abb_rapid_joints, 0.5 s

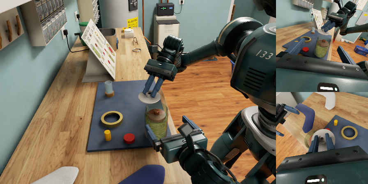R joints 50 29 -41 126 -127 82 20, 449 -20 178, 48 59 -64, 77 -64 -1, 23. L joints 8 23 10 119 -79 79 -49, 412 150 171, 27 -96 -9, -96 -27 1, 110. Torso joints 430. Base. Camera 510 609 578, -3 -85 -53, -100 5 -2
T_ROB_R: MoveAbsJ [49.7,29.1,-41.2,126.4,-126.7,82.3,19.6], vmax, fine, tool0;
T_ROB_R: g_MoveTo 23.4;
T_ROB_L: MoveAbsJ [8.4,23.4,10.1,118.6,-78.9,78.7,-48.7], vmax, fine, tool0;
T_ROB_L: g_MoveTo 110.0;
Set_torso [430.1];
Set_base [0.0,0.0,0.0];

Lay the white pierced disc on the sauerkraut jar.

T_ROB_R: MoveAbsJ [53.0,22.8,-48.8,128.0,-135.3,87.7,24.8], vmax, fine, tool0;
T_ROB_R: g_MoveTo 19.6;
Set_base [-0.1,-0.1,0.0];
